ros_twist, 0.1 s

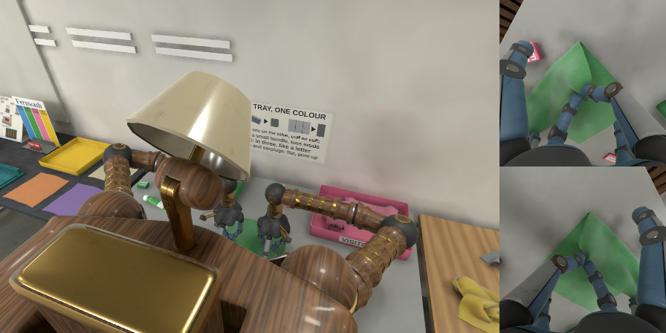R 524 -47 903, -5 0 -100, 0 100 0, 1, tips 0 -7 180, 116 0 177, 0 14 180, -116 0 177. L 520 148 903, -5 0 -100, 0 100 0, 2, tips 0 12 177, 115 0 177, 3 -10 177, -116 0 177. Base. Camera -249 -229 1908, 75 27 -60, 34 -94 -1

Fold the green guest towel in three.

right_twist: {linear: {x: 0.065, y: -0.004, z: -0.046}, angular: {x: 0.00, y: 0.00, z: 0.00}}
right_gripper: {position: 0.000}
right_thumb: {thumb_x: 0.000, thumb_y: 0.000, thumb_z: 0.000}
right_index: {index_x: 0.000, index_y: 0.000, index_z: 0.000}
right_middle: {middle_x: 0.000, middle_y: 0.000, middle_z: 0.000}
right_ring: {ring_x: 0.000, ring_y: 0.000, ring_z: 0.000}
left_twist: {linear: {x: 0.064, y: 0.000, z: -0.041}, angular: {x: 0.00, y: 0.00, z: 0.00}}
left_gripper: {position: 0.000}
left_thumb: {thumb_x: 0.000, thumb_y: 0.000, thumb_z: 0.000}
left_index: {index_x: 0.000, index_y: 0.000, index_z: 0.000}
left_middle: {middle_x: 0.000, middle_y: 0.000, middle_z: 0.000}
left_ring: {ring_x: 0.000, ring_y: 0.000, ring_z: 0.000}
cmd_vel: {linear: {x: 0.000, y: 0.000}, angular: {z: 0.00}}
